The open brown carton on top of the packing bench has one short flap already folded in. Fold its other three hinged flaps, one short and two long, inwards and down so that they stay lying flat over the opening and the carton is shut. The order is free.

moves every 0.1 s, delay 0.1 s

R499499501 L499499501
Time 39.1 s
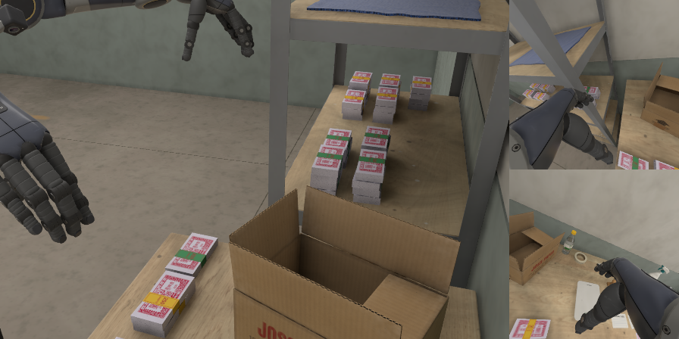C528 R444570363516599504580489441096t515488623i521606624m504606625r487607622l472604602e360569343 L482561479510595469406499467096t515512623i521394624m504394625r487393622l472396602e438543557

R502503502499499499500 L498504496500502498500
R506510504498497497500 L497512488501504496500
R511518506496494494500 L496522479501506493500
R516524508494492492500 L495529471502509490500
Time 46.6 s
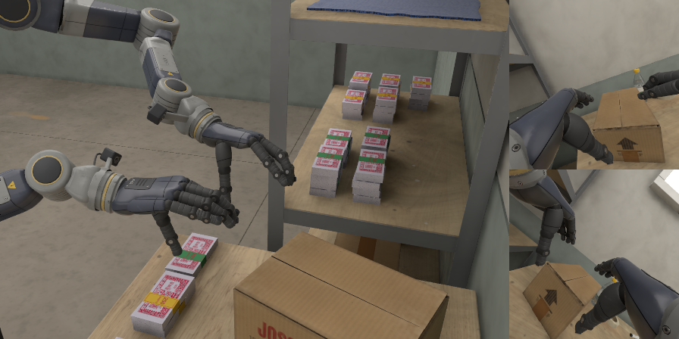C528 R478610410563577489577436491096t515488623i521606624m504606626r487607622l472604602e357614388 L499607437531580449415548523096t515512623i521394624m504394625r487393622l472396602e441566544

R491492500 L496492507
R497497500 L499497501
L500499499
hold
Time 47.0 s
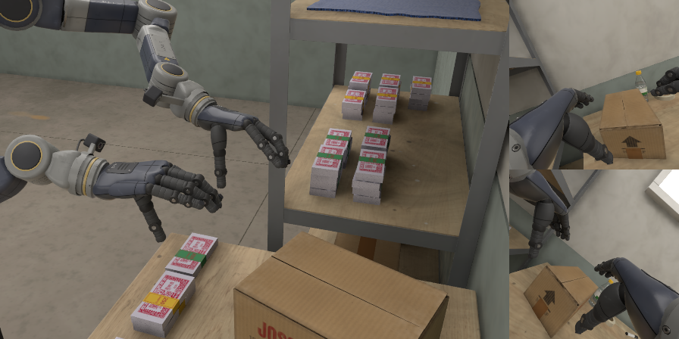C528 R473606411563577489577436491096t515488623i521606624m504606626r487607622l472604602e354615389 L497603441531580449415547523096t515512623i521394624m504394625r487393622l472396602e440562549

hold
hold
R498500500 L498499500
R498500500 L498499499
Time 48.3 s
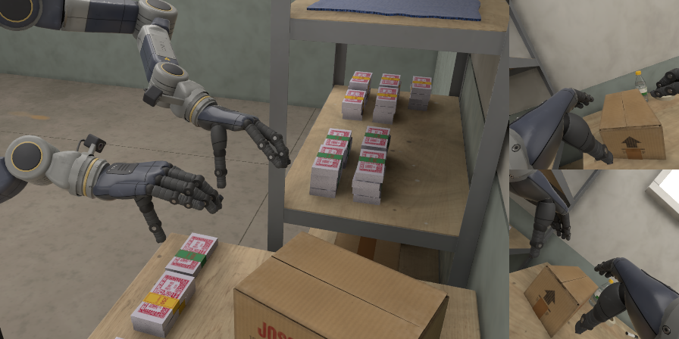C528 R473606411563577489577437491096t515488623i521606624m504606626r487607622l472604602e354615390 L497603441531580449415547523096t515512623i521394624m504394625r487393622l472396602e440562549

done
